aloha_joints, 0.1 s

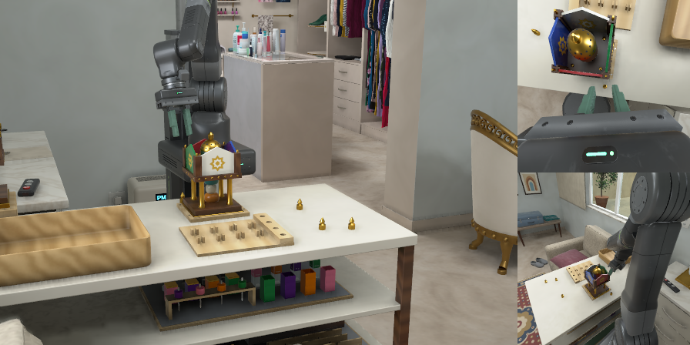R joints 30 17 109 17 40 -49, 379 -211 214, 31 4 -95, 12 -99 0, 30. Torso joints 489. Base. Camera 2105 -822 564, -87 43 -25, 44 90 0
[0.530, 0.298, 1.907, 0.297, 0.707, -0.851, 0.28, 0.489, 0.000, 0.000, 0.000]

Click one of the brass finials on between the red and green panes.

[0.605, 0.371, 1.980, 0.495, 0.571, -1.165, 0.28, 0.489, 0.000, 0.000, 0.000]
